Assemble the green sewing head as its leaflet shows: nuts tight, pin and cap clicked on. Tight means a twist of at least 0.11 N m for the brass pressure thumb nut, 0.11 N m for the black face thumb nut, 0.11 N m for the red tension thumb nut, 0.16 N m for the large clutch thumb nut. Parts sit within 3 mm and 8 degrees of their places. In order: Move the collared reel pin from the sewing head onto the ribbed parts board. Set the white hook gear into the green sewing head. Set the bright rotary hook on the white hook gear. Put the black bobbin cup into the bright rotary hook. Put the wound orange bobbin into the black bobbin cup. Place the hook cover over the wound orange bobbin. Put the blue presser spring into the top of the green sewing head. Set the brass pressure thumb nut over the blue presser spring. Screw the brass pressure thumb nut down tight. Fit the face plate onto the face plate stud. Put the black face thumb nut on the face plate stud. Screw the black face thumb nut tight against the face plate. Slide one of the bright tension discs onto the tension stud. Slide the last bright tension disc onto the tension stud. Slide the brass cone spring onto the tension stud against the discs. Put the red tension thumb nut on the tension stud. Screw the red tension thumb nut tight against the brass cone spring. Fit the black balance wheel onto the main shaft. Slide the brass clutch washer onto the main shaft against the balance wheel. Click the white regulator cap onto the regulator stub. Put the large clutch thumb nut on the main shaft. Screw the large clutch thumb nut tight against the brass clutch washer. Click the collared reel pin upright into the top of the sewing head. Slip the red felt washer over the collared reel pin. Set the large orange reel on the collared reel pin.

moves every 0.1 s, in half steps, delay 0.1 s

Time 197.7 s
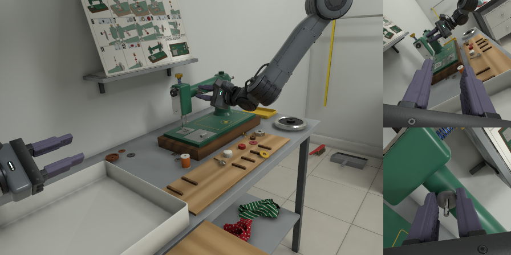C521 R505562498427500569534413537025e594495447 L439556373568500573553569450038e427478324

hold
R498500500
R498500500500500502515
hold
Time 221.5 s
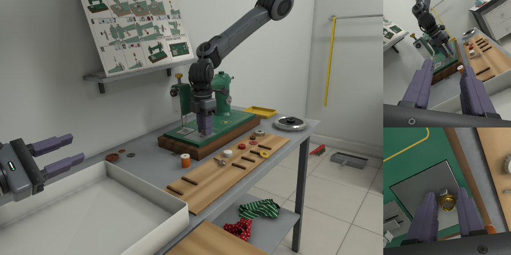C521 R508596476500600500553500415029e575490498 L439556373568500573553569450038e427478324

hold
R496502498
R494506497500500498497
hold
hold
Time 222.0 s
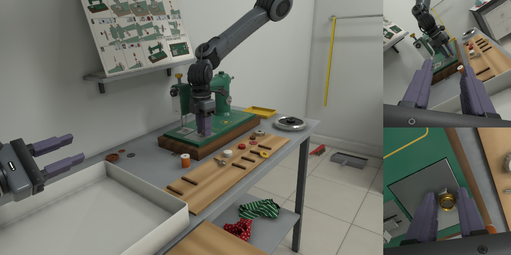C521 R507597476501600500553499415028e573491498 L439556373568500573553569450038e427478324

hold
R500500500
R500500498500500500497
R500500500
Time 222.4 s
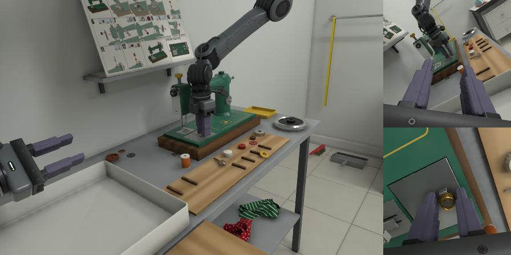C521 R507597476501600500553500415022e573491498 L439556373568500573553569450038e427478324

R500500500500500500497
hold
hold
R500496500
R502480502502504504500
